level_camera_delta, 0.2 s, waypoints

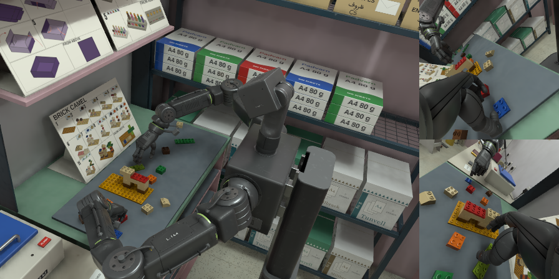R -127 919 1179, 0 100 0, -70 0 -72, 51, tips 13 15 104, 20 77 106, 6 80 105, -8 34 55, -18 33 50. L -177 968 854, 0 100 0, -39 0 -92, 26, tips 13 -13 91, 13 -66 91, 5 -36 62, -9 -34 55, -17 -33 50. Base. Camera 1024, 8 56 83, 99 -14 0

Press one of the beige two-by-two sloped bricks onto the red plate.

R490500520500524501497t500496500i500492500m500490500r500500501l500500500 L500500500500501500501t500500500i499499500m500500500r500501500l500500500 B500501500
